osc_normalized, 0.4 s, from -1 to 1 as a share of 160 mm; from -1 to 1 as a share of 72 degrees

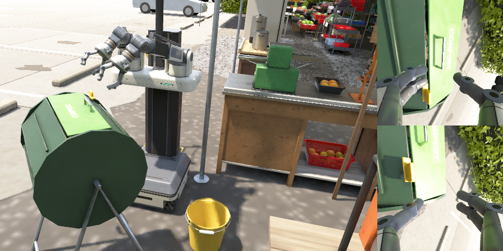R 619 -153 1170, 65 -42 -63, 46 -45 77, 56, tips 0 -37 145, 12 36 147, -12 36 147. L 735 -6 1143, 50 -50 -71, 49 -51 71, 44, tips 0 31 145, 12 -30 147, -12 -29 146. Camera 1960 660 1570, -89 -18 -42, -23 97 6

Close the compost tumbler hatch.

done
